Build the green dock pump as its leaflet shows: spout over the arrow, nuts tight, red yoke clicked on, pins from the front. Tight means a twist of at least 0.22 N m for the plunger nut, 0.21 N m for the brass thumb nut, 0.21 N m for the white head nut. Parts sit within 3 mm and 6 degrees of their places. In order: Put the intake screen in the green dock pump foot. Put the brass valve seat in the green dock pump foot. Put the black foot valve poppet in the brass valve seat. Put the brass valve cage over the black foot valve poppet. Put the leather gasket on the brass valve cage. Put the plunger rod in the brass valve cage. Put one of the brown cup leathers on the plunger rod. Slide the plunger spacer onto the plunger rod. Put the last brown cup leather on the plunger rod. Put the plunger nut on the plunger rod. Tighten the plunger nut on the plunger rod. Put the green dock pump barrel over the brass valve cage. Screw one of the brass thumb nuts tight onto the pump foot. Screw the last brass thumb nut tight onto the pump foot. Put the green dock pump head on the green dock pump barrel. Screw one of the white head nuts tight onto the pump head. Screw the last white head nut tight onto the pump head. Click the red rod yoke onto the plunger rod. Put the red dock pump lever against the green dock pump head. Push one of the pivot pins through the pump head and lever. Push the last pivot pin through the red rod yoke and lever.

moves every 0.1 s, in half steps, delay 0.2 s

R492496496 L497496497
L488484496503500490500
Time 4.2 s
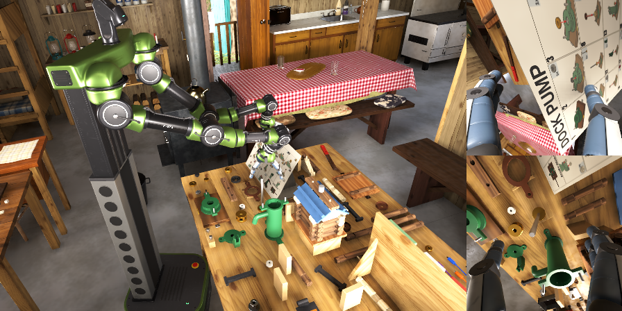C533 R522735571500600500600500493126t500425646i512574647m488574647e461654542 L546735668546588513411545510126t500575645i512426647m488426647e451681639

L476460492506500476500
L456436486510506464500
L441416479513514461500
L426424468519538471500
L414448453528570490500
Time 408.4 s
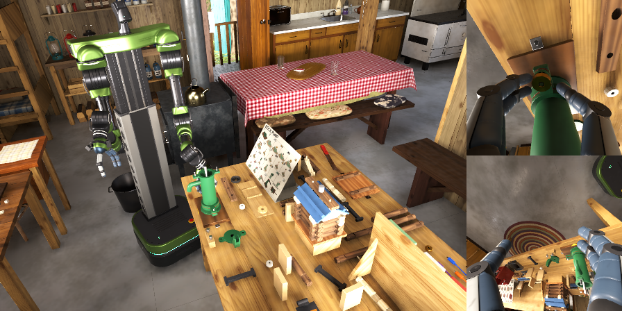C533 R342703558517596477516521597103t500439645i512559646m488560646e317719641 L443773598500599486600499494039t500528645i512473646m488473646e407714691

R635536576520478503500t500513500i500487500m500487500 L545388564504502500500
R641538582519474506500t500512500i500487500m500487500 L563386583506502500500
R642536584517474506500t500503500i500498500m500498500 L575388598
R637536581515474507500t500508499i500494500m500494500 L582388606504502499500
R625534577513478506500t500503500i500497500m500497500 L584392612501502497500
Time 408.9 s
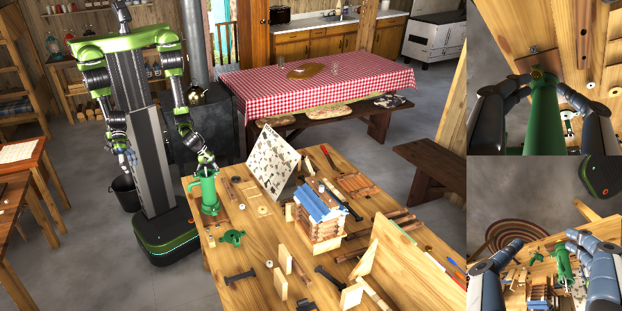C533 R363709569517598490504510599062t500460645i512539646m488539646e323719643 L448754606500599487600500494039t500528645i512473646m488473646e408716696

R611530570510482503500t500505500i500495500m500495500 L585394613499504496500
R593526559507486502500t500505500i500496500m500496500 L586400615498504494500
R573520547t500516497i500488498m500488498 L585400618495506493500
R548514531t500503500i500497500m500498500 L585402620495506491500
R524506519502498499500t500496501i500501501 L583404620491506488500
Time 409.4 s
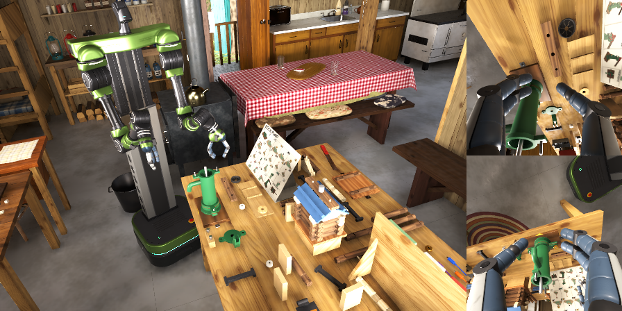C533 R387716584514599500489501599050t500467645i512533646m488534646e331718646 L464733627501599487600498492039t500528645i512473646m488473646e412718704

Ri500505501 L583406619491508486500
R501500504 L579410616490508485500
L572416608492508484500
L563424596494508483500
L552436581494506483500
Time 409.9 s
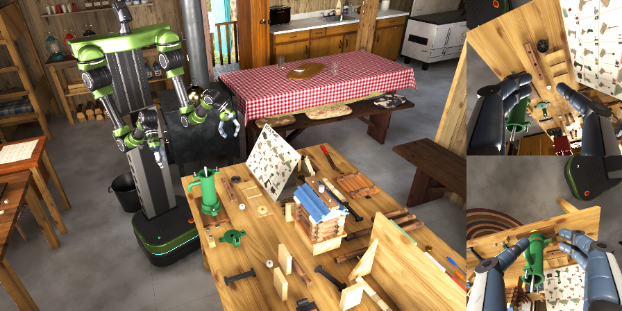C533 R393718588513599502487500599047t500467646i512532647m488531646e333718647 L481715649507598481599491488039t500528645i512473646m488473646e417719711

L542448566494506485500
L525466544
hold
L503492509
hold
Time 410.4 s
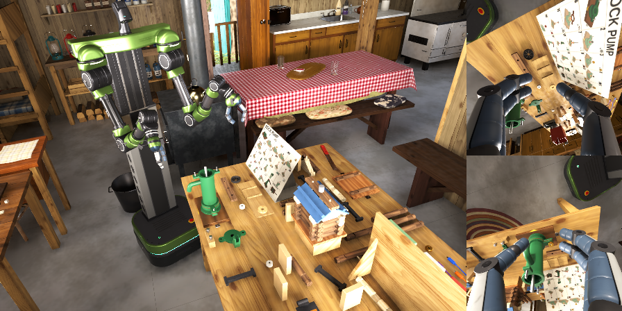C533 R393718588513599502487500599048t500467646i512532647m488531646e333718647 L491703665516596476597480484039t500528645i512473646m488473646e422719714

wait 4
L496498501
L496498500
hold
hold
hold
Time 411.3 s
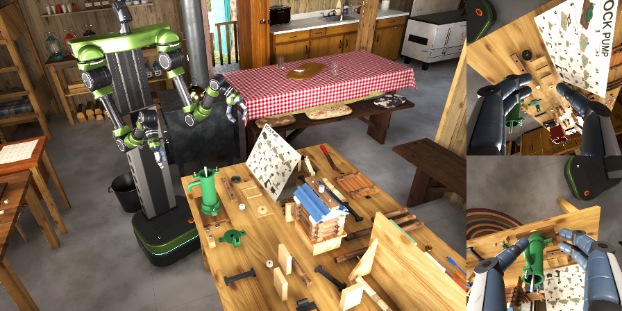C533 R393718588513599502487500599048t500467646i512532647m488531646e333718647 L492702665516596476597479484039t500528645i512473646m488473646e422719715

hold
B500502499
B499505498
B499509497
L500500504 B499513496
B498518494
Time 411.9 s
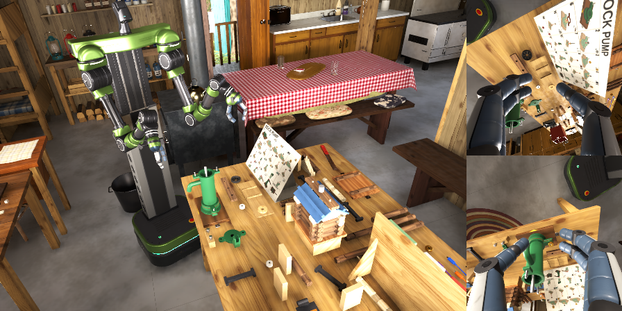C533 R393718588514599502488500599048t500467646i512532647m488531646e333718648 L492702665516596476596479483039t500528645i512473646m488473646e423719715

B498522493
B497525492
B497528490
B497532489
B497536488
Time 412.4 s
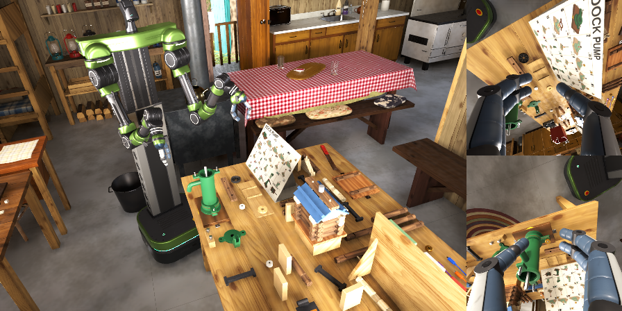C533 R399718595514599501490500600048t500467646i512532647m488531646e341718657 L500702669516596476596479481039t500528645i512473646m488473646e432719721

B496539486
B496543485
B496546484
B496549483
B495552482
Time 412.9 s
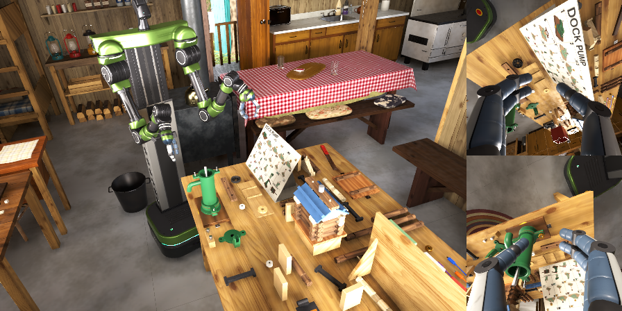C533 R408718604514599501495500600048t500467646i512532647m488531646e351718667 L512702674515596475595479476039t500528645i512473646m488473646e444719728

B495555482
B495557481
B495560479
B494562478
B494564478
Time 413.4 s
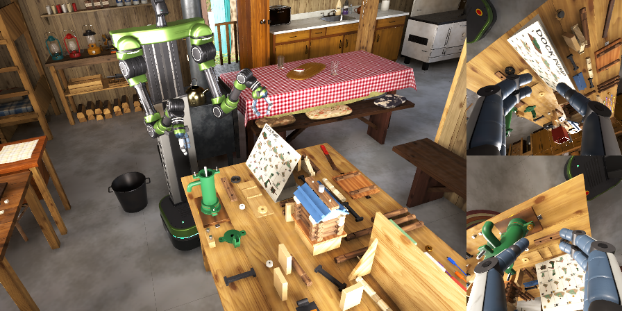C533 R422718618514599500502500600048t500467646i512532647m488531646e369718684 L530702681513596474593479470039t500528645i512473646m488473646e466719739

B494566478
B494569477
B494570476
B494571475
B494572475
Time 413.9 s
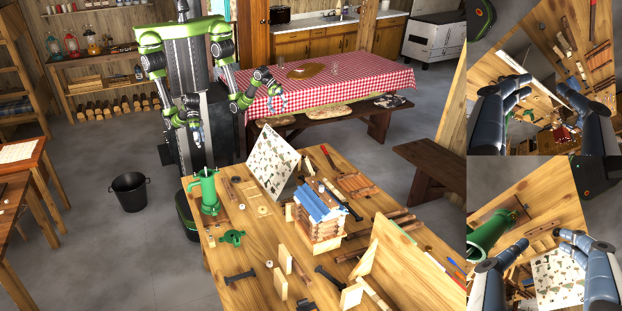C533 R440718634514599499510500600048t500467646i512532647m488531646e392718703 L553702687511596473590479463039t500528645i512473646m488473646e493719750

B494573475
B494574475
B494575474
B494575474
B494575474
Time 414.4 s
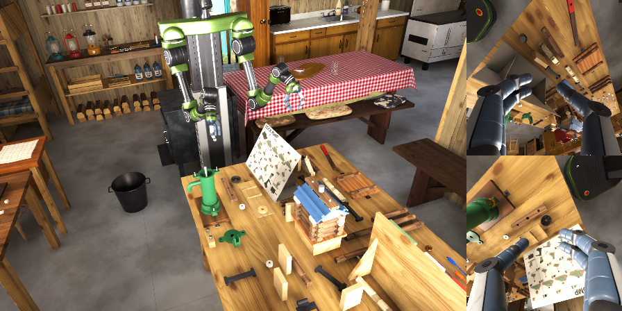C533 R462718649513599497519500598048t500467646i512532647m488531646e420718722 L579702692508596472587479455039t500528645i512473646m488473646e525719760

B494575475
B494575475
B494574475
B493573474
B493572475
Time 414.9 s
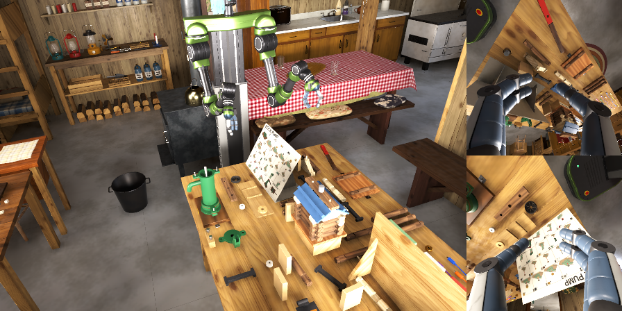C533 R485718662513599496528500596048t500467646i512532647m488531646e451718739 L607702695506596472582479447039t500528645i512473646m488473646e559719767

B494571476
B495570476
B494569476
B494567477
B494565478
